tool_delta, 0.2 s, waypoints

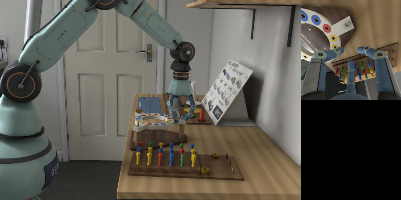R 116 365 1154, -1 100 0, 57 0 -82, 39, tips 0 -28 147, 24 13 147, -23 14 146. Base. Camera 485, 0 25 97, 100 -2 0

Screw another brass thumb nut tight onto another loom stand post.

R511555505499501471501t500499499i500500500m500500500 B500500500
